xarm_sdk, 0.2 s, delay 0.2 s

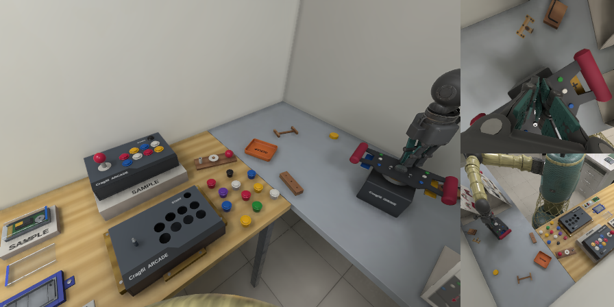R 755 -340 152, 4 -11 -99, -95 -32 0, 6. Base. Camera 130 28 575, 71 26 -65, 34 -94 0
arm.set_servo_cartesian([755.1, -340.2, 152.3, -179.7, -7.1, -71.5])
arm.set_gripper_position(46)
base.move(0.0, 0.0, 0.0)

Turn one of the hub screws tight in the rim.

arm.set_servo_cartesian([761.7, -336.1, 152.8, -179.7, -7.0, -47.4])
arm.set_gripper_position(113)
